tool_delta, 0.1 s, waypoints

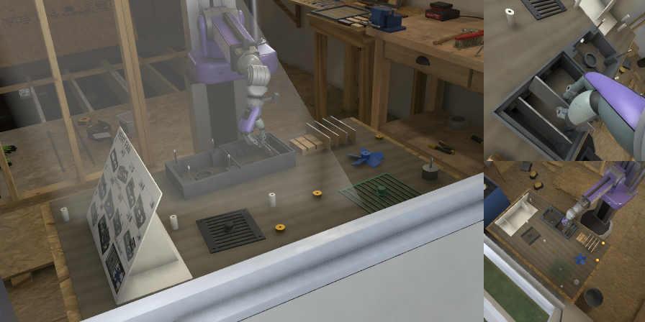R 6 788 1564, 36 92 17, -76 39 -51, 0, tips 16 39 121, 24 54 121, 8 52 123, -8 29 64, -17 31 56. Base. Camera 870, -3 48 88, 100 7 0

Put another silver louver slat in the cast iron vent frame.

R500500504500504500500t498519491i498492497m497488494r500499499l501500502 B500500500
